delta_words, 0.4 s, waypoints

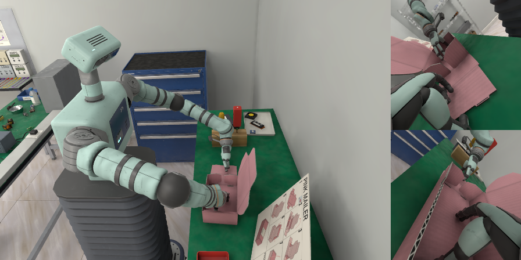R 53 902 781, 2 100 2, 46 -3 89, 81, tips 13 -9 102, 18 88 105, 3 90 105. L 96 913 1038, 0 99 -12, -3 12 99, 31, tips 13 -10 91, 13 -69 91, 5 -37 62. Base. Camera 1745, -3 55 84, 100 6 0

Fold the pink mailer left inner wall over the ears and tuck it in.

R left 1 down 10 tipnear 1 tipleft 1t500502500i500500500m498503501 L down 3 near 8 tipaway 0 open 1t500501500i500500501m500500500 B500500500
